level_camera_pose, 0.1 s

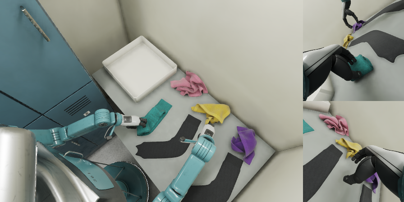R 191 841 201, 0 100 0, 58 0 82, 60, tips 15 9 124, 21 84 125, 4 84 125. L -130 896 275, 22 97 4, -96 23 -15, 35, tips 15 -22 124, 21 -72 125, 4 -72 125. Base. Camera 1744, -6 90 43, 100 7 0
R548710300500600500558500582060t500500500i500500500m500500500 L467724319522597504404523485035t500500500i500500500m500500500 B500500500

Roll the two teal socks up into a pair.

R548710300500600500558500582059m500501500 L467727319526597504405526485035
